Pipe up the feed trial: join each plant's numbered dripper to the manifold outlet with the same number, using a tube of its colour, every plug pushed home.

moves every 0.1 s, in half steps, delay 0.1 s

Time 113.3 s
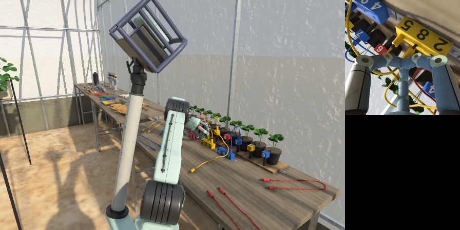C517 R557620541580559490492527596000t500492633i505503631m494507634e507561463

R502506502
R500508500t500516487i484491485m521485478
R500508498t500518485i482490482m522484475
R500510498t500519483i480489480m524483472
R500510500t500520482i479488478m525482470
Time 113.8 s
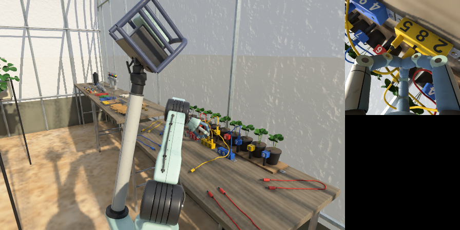C517 R557621541580559490492527596000t500492633i505503630m494507634e507562463

R500508500500500500500
hold
hold
R500510500
R500516500
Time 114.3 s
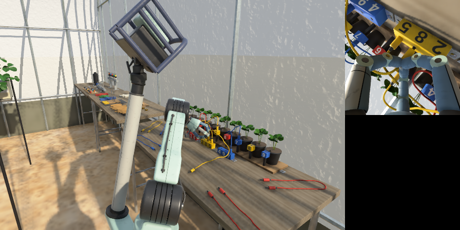C517 R557622541580559490492527596000t500492633i505503630m494507634e507562463

R500520500
R500524502
R502530502
R502534500i480488479
R502532500t500520483m526483471
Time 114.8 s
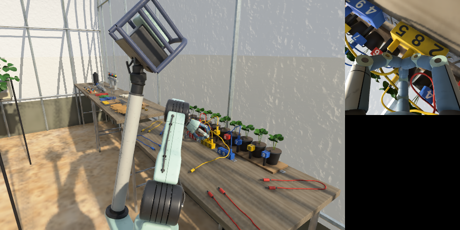C517 R557624541580559490492526596000t500491633i505503630m493506634e507563464

R504536500
R504536502
hold
R504526500
R504516500
R504506500
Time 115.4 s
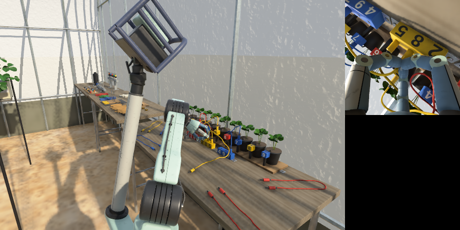C517 R557624541580559491492526596000t500491632i504503630m493506635e507563464

R504496500
R504496500
hold
Rm525482470
Rt500520483
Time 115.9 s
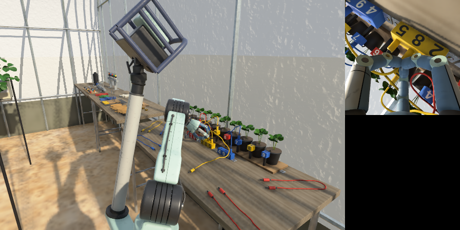C517 R557624541580559490492527596000t500492633i505503631m494507635e507562464

hold
R502504500t500513488i486492486m518486479
R502506500t500500496i500500497m503495492
R502504500t500491499i510506502m492502497
R500496500t500490500i512507503m489503498
R492482501i512508504m489504500
R480470496500504502500i509506503m494503501
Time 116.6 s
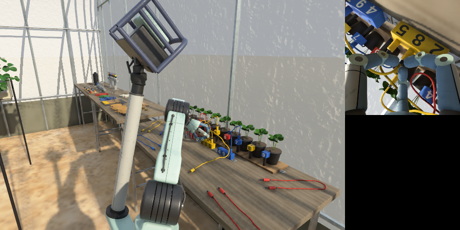C517 R557623541580559490492527596015t500483632i513507631m486508632e507562464

R466462475499516512500i503502501
R458464451500530524500m501500500
R464478431499542532500i499499500
R475498420499548536500
R480508413499550538500i499499500
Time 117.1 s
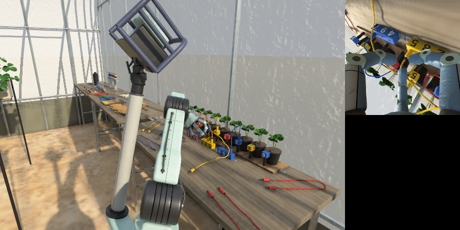C517 R548616528563573473510527596023t500481633i517510633m483510632e507558461

R484512409497552540500
R484516409497552540500
R486518411497552540500
R486516409497552540500
R486516409497552540500
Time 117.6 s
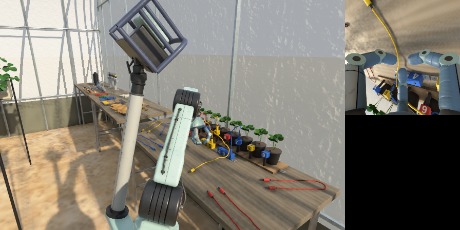C517 R541621504516587453542537583022t500481633i517509633m484510632e517549451

R484520407499552540500
R482524409499550538500
R481528415499542534500
R480534425498534528500
R482532451499520516500
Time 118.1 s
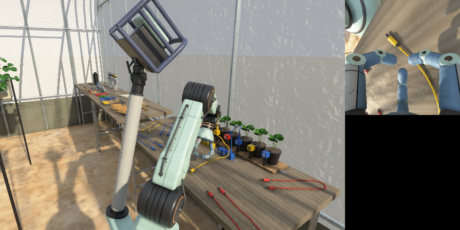C517 R535627480466584457557554561022t500481633i517509633m484510632e526539435

R488526475499510506500
R493514491
hold
R500500500
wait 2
R498504498
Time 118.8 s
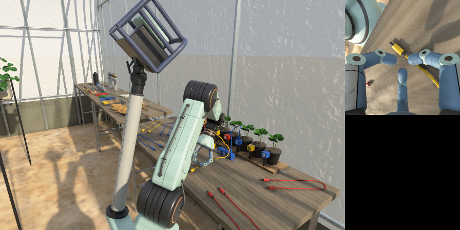C517 R532631475459582459559558557022t500481633i517509633m484510632e528538431

R496506496500498500500
R494506495
R494506495502498500500
R495508494
R496506496
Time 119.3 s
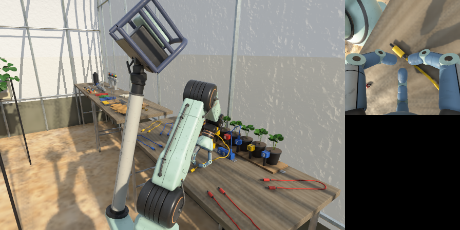C517 R531633474460582459558557558022t500481633i517509633m484510632e527537431

R496506496500498500500
R495508494
R495508494
R494506497
R494506497500498500500
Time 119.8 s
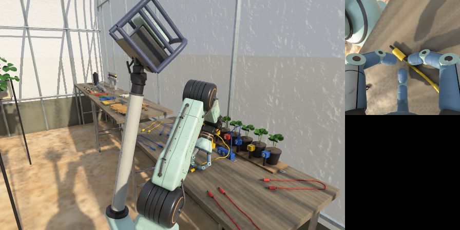C517 R529635473460582459558557558022t500481633i517509633m484510632e527537431

R495508494
R498510496
R500510500
R500510500
R500500500m500500501
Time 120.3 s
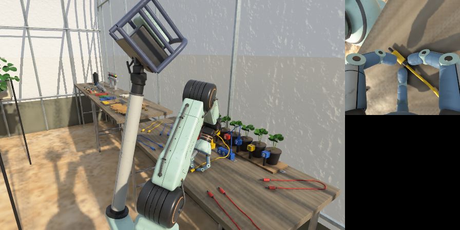C517 R529637472460582459557557559022t500481633i517509633m484509632e527537431

hold
Ri500501500
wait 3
Rt500501500i499500500m501500500
R500502500500500502500t500505500i496498500m505498500
R500504500
Rt500505500i496498500m505498500
R498504500t500504500i496498500m505498500
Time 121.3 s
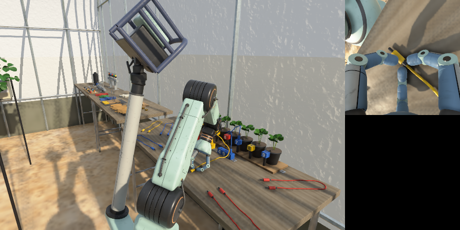C517 R529637472460582459557557559015t500484633i514508633m486507633e527537431

Rt500504500i496498500m505498500
R500504500t500499500i496498500m505498500
Ri496498500m501500500
R500504500i496498500
R498494500t500501500i498499499m503499498
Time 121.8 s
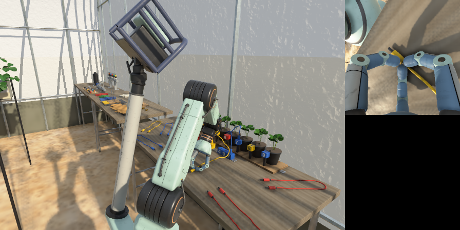C517 R529637472460582459557558559008t500486632i510505633m491505633e527538431

R498484498t500504498i496498496m506497496
R500476500i496498496m507497496
R502474500t500504498i494498495m507497495
R500474500
R500474500
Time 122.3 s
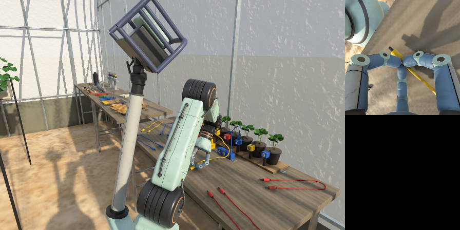C517 R529633472460582459557557559005t500488631i509504633m491504633e526536430

R500484500
hold
hold
R514486505505502494500t500503498i492497494m509496494
R531468509513502487500t500506497i489495491m512494491
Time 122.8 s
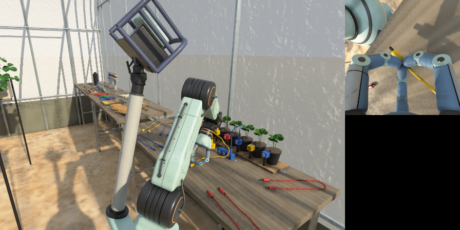C517 R529629472460582459557558559005t500489631i509504633m491504633e526535428

R556458515522504474500i488495491
R578456521529506463500t500505497i487495490m513494490
R589456526533506459500t500505498i486495490m514494490
R591458526533506459500m515494489
R593458526534506457500t500506497i485494489m515493488
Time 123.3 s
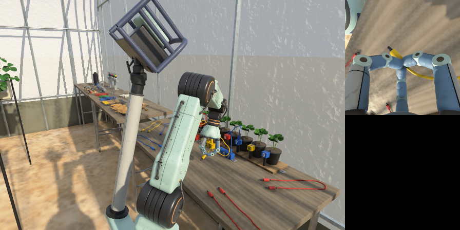C517 R546619477482596479570528565002t500492629i509503632m492503632e522529417

R589460526534506457500t500507496i484493487m516493487
R589460526534506457500i483493487m517492486
R591462528534508455500t500508495i482492485m518492485
R591462528536508455500m519491484
R591464526536506457500t500509494i481492484
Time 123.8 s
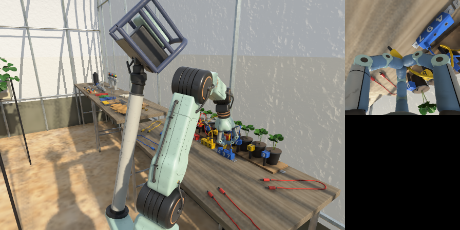C517 R572608485522597510576477561001t500493630i509503633m492502633e518524406

R593466528534506455500i480491483m520491483
R591472528534506457500t500510493i480491482m521490481
R581490527531506463500t500511493i479491481
R568508524525504470500t500511492i478490480m522490480
R544524518514502481500t500512492i478490479m523489479
